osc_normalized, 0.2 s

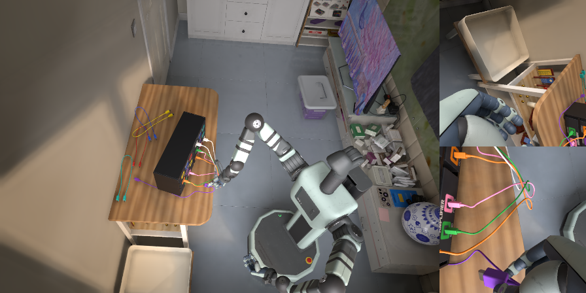R 462 -367 170, 85 -12 -51, -53 -15 -84, 1, tips 13 30 104, 14 50 106, 5 38 53, -8 36 47. L 467 62 187, 3 -100 8, -50 5 87, 24, tips 12 -21 104, 18 -58 106, 3 -57 105, -10 -58 102. Base. Camera 816 257 1658, -29 -47 -83, -89 46 5

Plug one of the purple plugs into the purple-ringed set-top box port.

[0.012, -0.095, -0.069, -0.146, -0.194, -0.023, 1.00, 0.000, 0.000, 0.000, 0.000, 0.000, 0.000, 0.000, 0.000, 0.000, 0.000, 0.000, 0.000, 0.000, 0.000, 0.000, 0.000, 0.000, 0.000, 0.42, 0.000, 0.000, 0.000, 0.000, 0.000, 0.000, 0.000, 0.000, 0.000, 0.000, 0.000, 0.000, 0.000, 0.000, 0.000]
